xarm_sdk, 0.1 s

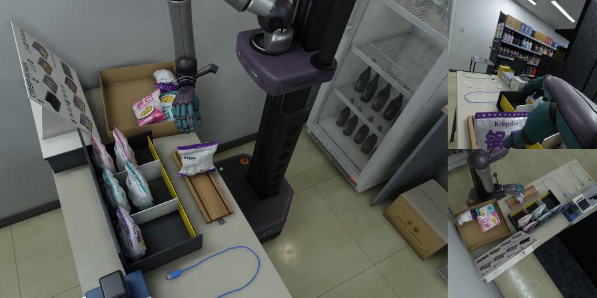R 377 112 1047, 0 66 -75, 56 62 55, 89, tips 15 -5 124, 21 99 126, 4 100 125, -12 100 122, -28 97 106. Base. Camera 683 838 1896, -32 -55 -77, -90 42 8
arm.set_servo_cartesian([376.5, 111.6, 1047.0, 143.5, -21.6, 153.3])
arm.set_gripper_position(787)
arm.move_thumb(15.0, -4.8, 124.3)
arm.move_index(20.6, 98.6, 125.8)
arm.move_middle(4.3, 99.5, 125.1)
arm.move_ring(-12.1, 99.6, 121.9)
arm.move_little(-27.7, 96.6, 106.3)
base.move(0.0, 0.0, 0.0)

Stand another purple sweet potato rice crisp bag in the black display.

arm.set_servo_cartesian([377.6, 120.8, 1048.4, 146.2, -12.6, 159.5])
arm.set_gripper_position(720)
arm.move_thumb(15.0, 0.2, 124.3)
arm.move_index(20.6, 95.6, 124.8)
arm.move_middle(4.3, 94.5, 125.1)
arm.move_ring(-12.1, 95.7, 121.9)
arm.move_little(-27.7, 93.6, 108.3)
